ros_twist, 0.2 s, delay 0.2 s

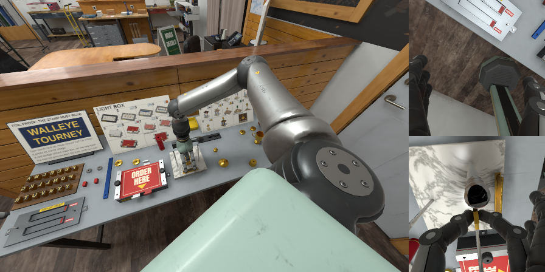R 486 -231 103, -7 2 -100, -93 36 7, 1, tips 0 -11 145, 23 78 145, 0 7 146, -23 78 145. L 543 420 291, 0 0 -100, 11 -99 0, 126, tips 0 76 145, 23 -74 147, 0 -74 147, -23 -74 147. Base. Camera 117 -49 734, 51 -42 -75, -63 -77 0

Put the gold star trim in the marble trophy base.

right_twist: {linear: {x: -0.002, y: 0.002, z: -0.026}, angular: {x: 0.00, y: 0.00, z: 0.00}}
right_gripper: {position: 0.000}
right_thumb: {thumb_x: 0.000, thumb_y: 0.000, thumb_z: 0.000}
right_index: {index_x: 0.000, index_y: 0.000, index_z: 0.000}
right_middle: {middle_x: 0.000, middle_y: 0.000, middle_z: 0.000}
right_ring: {ring_x: 0.000, ring_y: 0.000, ring_z: 0.000}
left_twist: {linear: {x: 0.000, y: 0.000, z: 0.000}, angular: {x: 0.00, y: 0.00, z: 0.00}}
left_gripper: {position: 0.126}
left_thumb: {thumb_x: 0.000, thumb_y: 0.000, thumb_z: 0.000}
left_index: {index_x: 0.000, index_y: 0.000, index_z: 0.000}
left_middle: {middle_x: 0.000, middle_y: 0.000, middle_z: 0.000}
left_ring: {ring_x: 0.000, ring_y: 0.000, ring_z: 0.000}
cmd_vel: {linear: {x: 0.000, y: 0.000}, angular: {z: 0.00}}
